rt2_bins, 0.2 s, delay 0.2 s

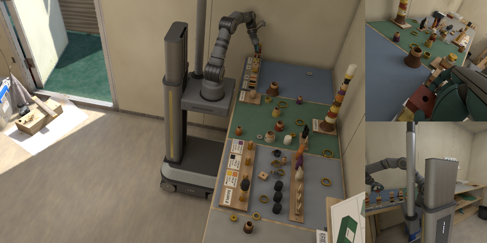R 277 367 143, 34 10 -94, 13 -99 -5, 20, tips 13 17 91, 14 61 91, 6 37 52. Base. Camera 268 -1530 1318, -18 69 -70, 97 25 1

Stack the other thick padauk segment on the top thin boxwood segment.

0 128 128 125 128 128 128 239 128 128 128 128 128 128 128 128 128 128 128 128
